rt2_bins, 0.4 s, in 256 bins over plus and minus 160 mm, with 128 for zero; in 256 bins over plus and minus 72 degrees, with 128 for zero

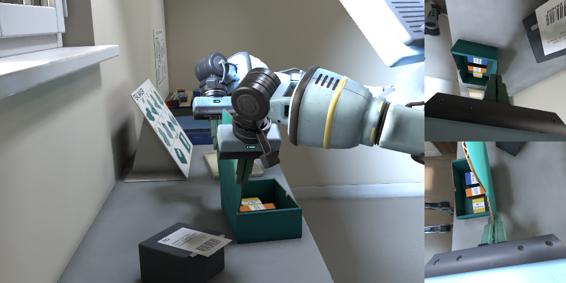R 670 -103 979, 0 50 -87, 99 9 5, 2. L 655 186 981, 7 -51 -85, 100 5 5, 2. Base. Camera 788 1132 1282, -8 -97 -23, -99 9 -4

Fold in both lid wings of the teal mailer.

0 111 129 127 130 128 94 255 112 125 128 126 129 162 254 128 128 128
